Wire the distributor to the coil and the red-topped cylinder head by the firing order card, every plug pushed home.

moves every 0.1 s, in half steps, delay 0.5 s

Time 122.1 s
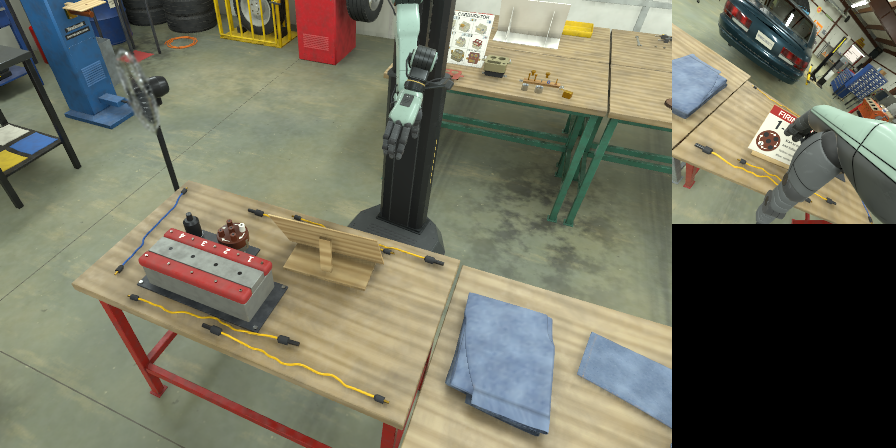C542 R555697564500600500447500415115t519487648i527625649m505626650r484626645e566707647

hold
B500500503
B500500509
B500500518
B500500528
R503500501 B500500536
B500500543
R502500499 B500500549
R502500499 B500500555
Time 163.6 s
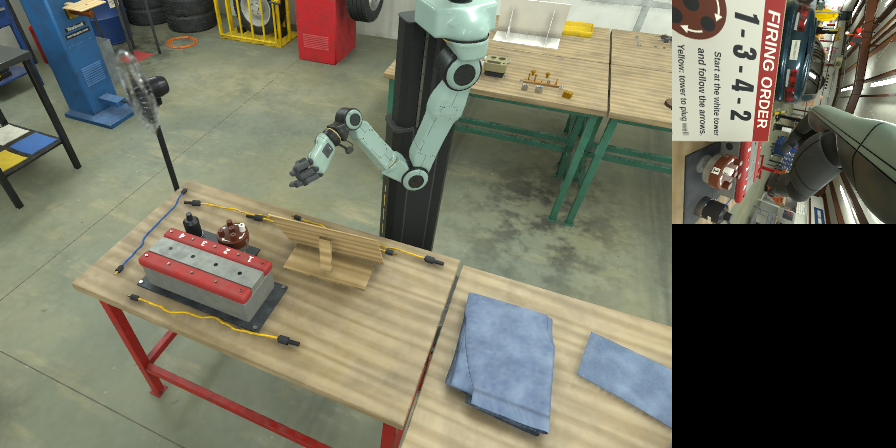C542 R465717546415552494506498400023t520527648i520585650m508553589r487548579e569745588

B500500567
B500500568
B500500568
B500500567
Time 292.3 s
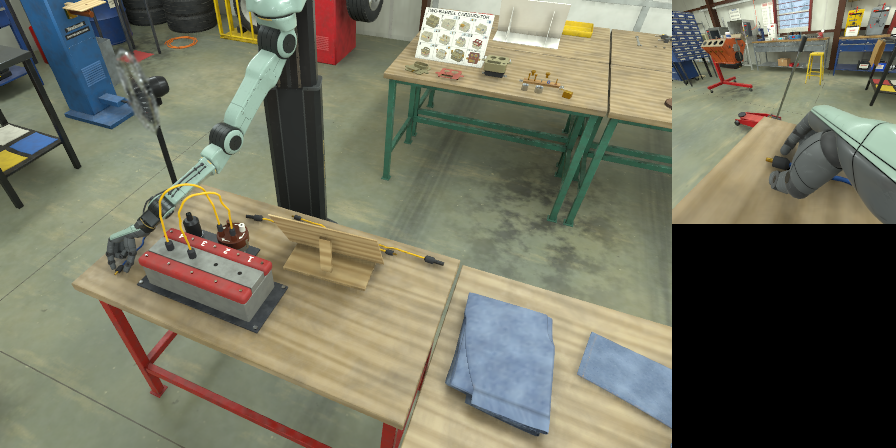C542 R307790522483579441404501528018t520530649i520582650m508552589r487548580e398720614

Rt500505500i501494500
Rt499505500i500494500
R498502500t499505500i500495500
Rt499505500i500499500
Rt499506500i500502500
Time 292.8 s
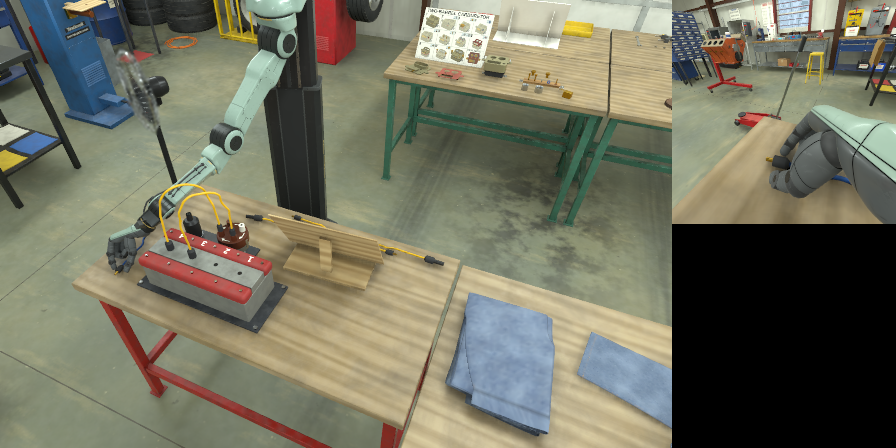C542 R307790522483579441404501528015t520532649i520580650m508552589r487548580e398720614

Rt498502499i500498499
Rt500514495i503485495m500500498r500500498
Rt501526489i505472489m500500496r500500496
Rt503536484i507465484
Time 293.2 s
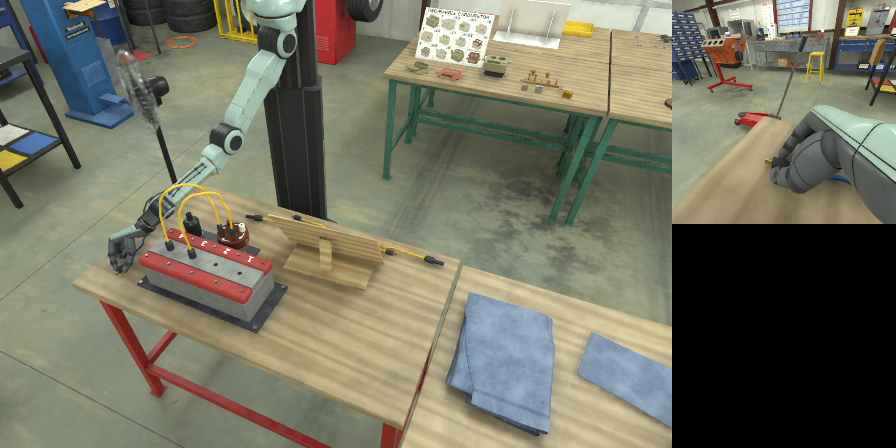C542 R307790522483579441404501528007t521537649i521573650m508553589r487548580e398720614

Rt502529489i504472489m500500496r500500496
Rt501521493i503479493m500500496r500500497
Rt500515495i502485495m500500496r500500497
Rt501515495m500500496r500501497
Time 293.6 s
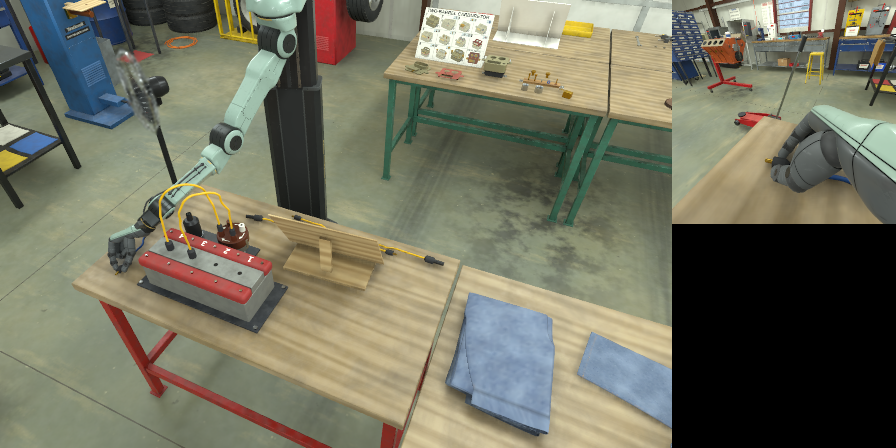C542 R307790522483579441404501528004t521540649i522572650m508553588r487548579e398720614

Rm500500496r500501497
Rt502519494i503481493r500501497
Rt502523492i504477491m500500497r500501497
R502500500t503528489i505472488m500501497
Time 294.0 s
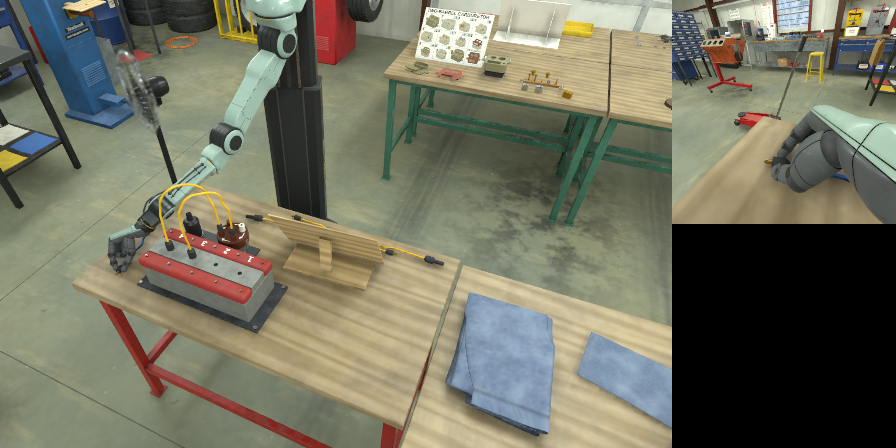C542 R307790522483579441404501529003t521540648i523571650m508553583r487548574e398720614

R500490500503498503500t503531487i505469486r500501498
R500476498506494507500t503524491i504475490m500501498r500501498
R501458498510488514500t502517494i502482493m500501498r500501498
R507446503513486520500t502515495i501484494r500501499
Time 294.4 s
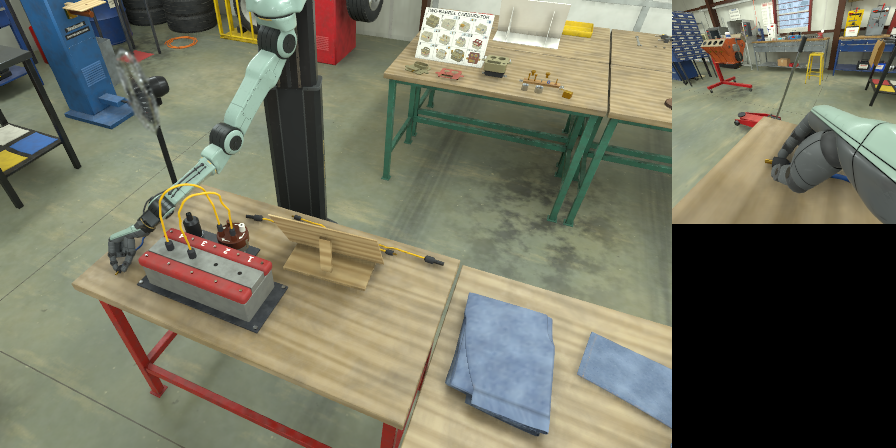C542 R307790522483579441404500529003t521540648i522571650m508553579r487550570e398720614

R512434505514482523500t502517495i502483494
R514428507517480527500t503521493i504479492m500499501
R521424511521480530500t503525491i504476490r500500501
R528422516526478533500t503528489i505473488
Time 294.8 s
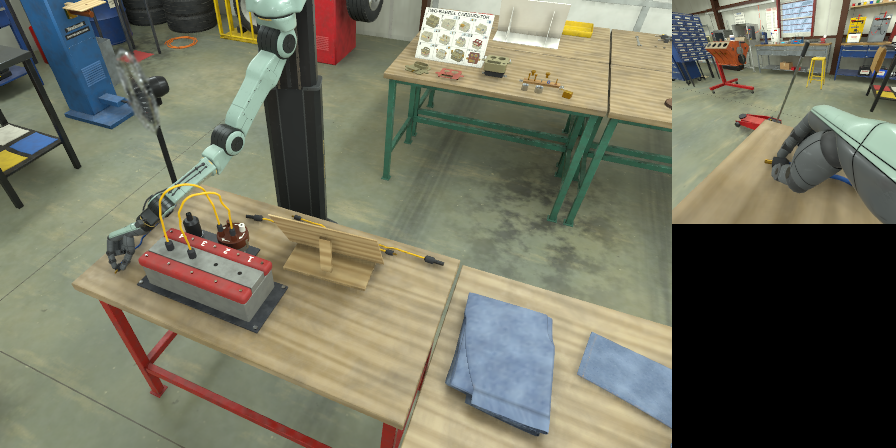C542 R307787522482580443403496525003t521541648i522571650m508554576r486551567e399721615

R537424518530478532500t504531487i506470486
R541426517534480531500t504535485i506467484
R545434518536482529500t504534485i506467484
R548442521538484528500
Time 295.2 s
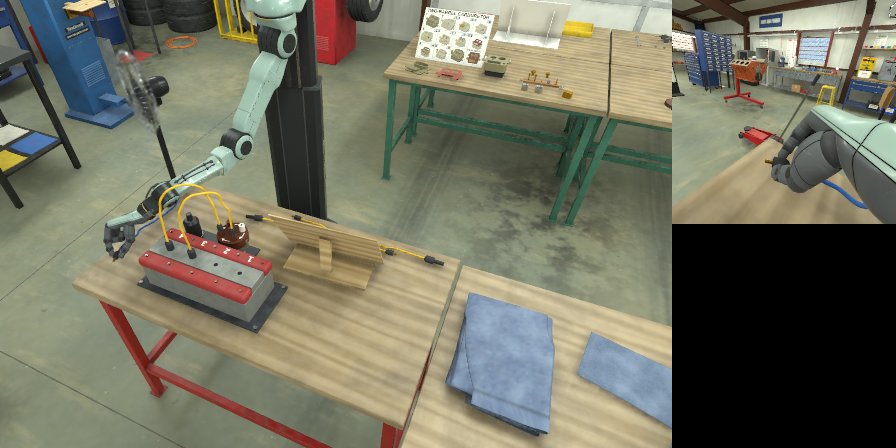C542 R309772524474583451404475510004t521540648i522571650m508554575r486552566e405730621

R549450525539486528500
R549460525541488527500
R545470526541488527500
R539476526543490525500
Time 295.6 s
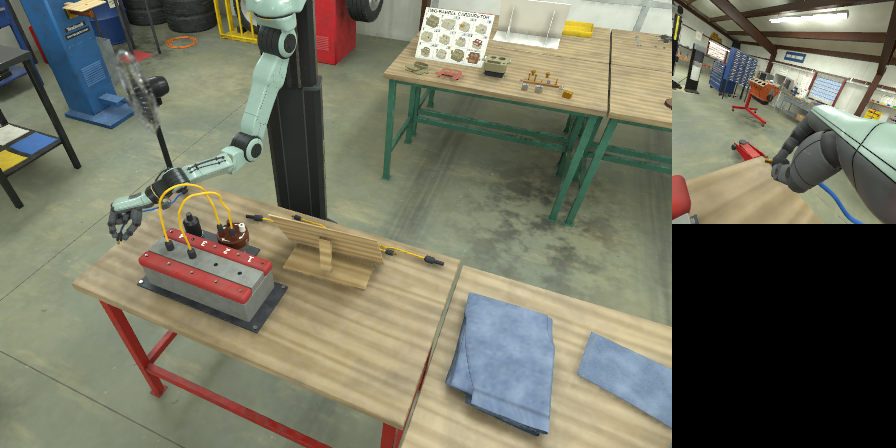C542 R317755529460585466412454486003t521541648i522571650m508554576r486552567e412737626

R524484525544494522500
R506488525547496518500
R498490533550496511500
R494490543548494505500t504527490i505473488m500500499r500500499
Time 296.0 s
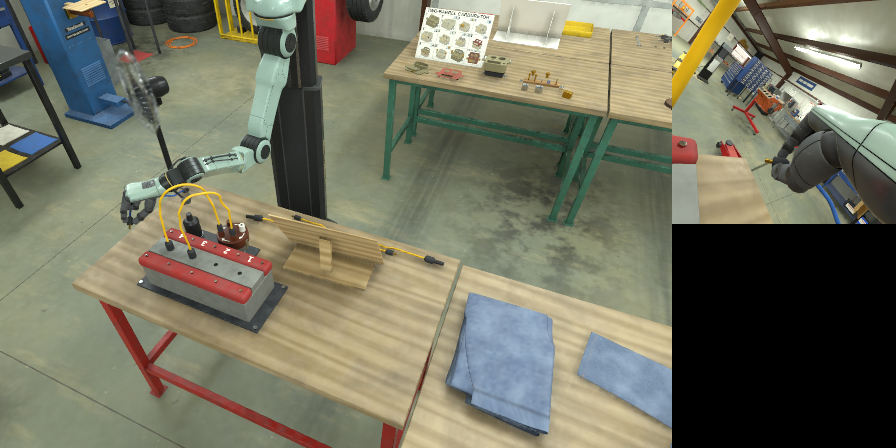C542 R328745535445582487426444462002t521541648i522571650m508554576r486552567e419741629

R507492548549494499500t502519493i503480492m500501498r500501498
R528492547548494495500t502515496i503485495m500501499r500501499
R558490527545502491500t501517495i503483494
R589490502541514490500t501521493i504480492m500500501
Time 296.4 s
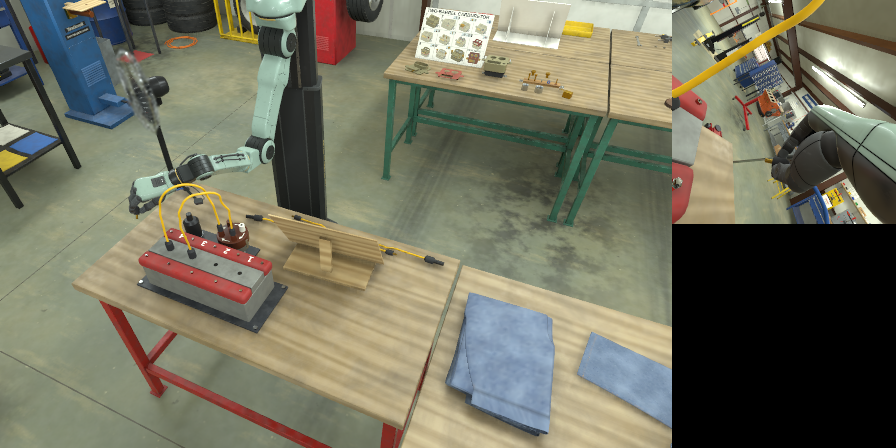C542 R331741542433574511437451440002t521541648i522571650m508554576r486552567e423742630

R606498487531518493500t501525491i504476490r500499501
R611512490521516493500t501528489i505473488
R596524498513514493500t501531487i505470486
R573534503507512494500t502535485i507467484
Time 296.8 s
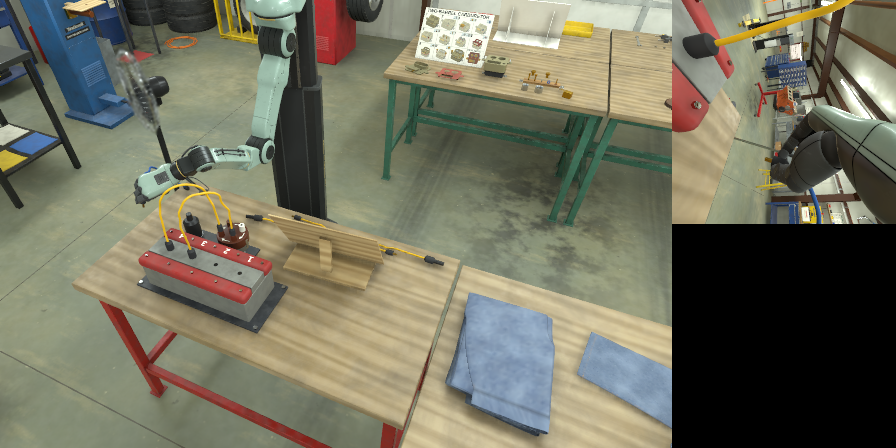C542 R335739553433566534439477424004t523540649i522571650m508555574r486553566e423742630

R546536503503510495500
R526532498503508495500
R512522497501506496500
hold
